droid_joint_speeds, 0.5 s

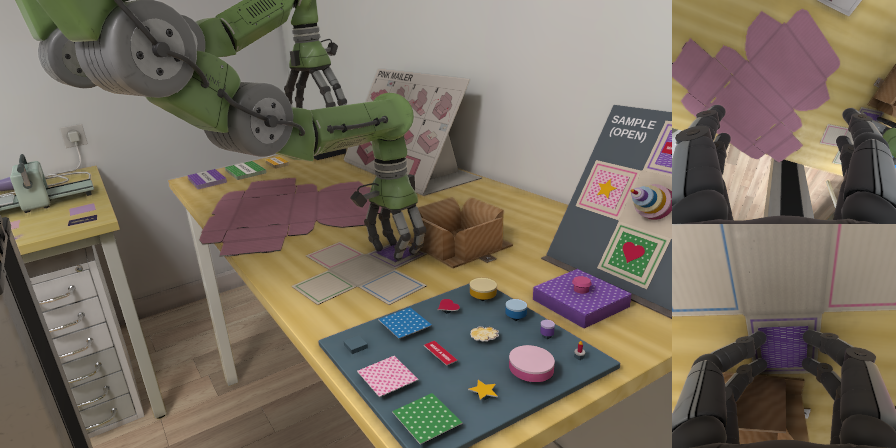R joints -18 26 14 44 149 101 70, 566 -44 19, 0 0 -100, -12 99 0, 40, tips 18 -27 146, 18 29 146, -18 29 147, -18 -29 147. L joints 9 9 70 31 125 141 -135, 575 273 249, 0 0 -100, 31 -95 0, 126, tips 18 74 147, 18 -74 147, -18 -74 147, -18 74 147. Torso joints 812. Base. Camera 58 -827 476, 40 83 -39, 87 -48 -10

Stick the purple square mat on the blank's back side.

[0.00, 0.01, -0.02, -0.01, 0.01, -0.03, 0.03, 0.61, 0.000, -0.017, 0.002, 0.000, 0.021, 0.003, 0.000, 0.018, 0.002, 0.000, -0.019, 0.002, 0.00, 0.01, 0.00, 0.00, 0.00, 0.00, 0.00, 0.00, 0.000, 0.000, 0.000, 0.000, 0.000, 0.000, 0.000, 0.000, 0.000, 0.000, 0.000, 0.000, 0.000, 0.000, 0.000, 0.000]
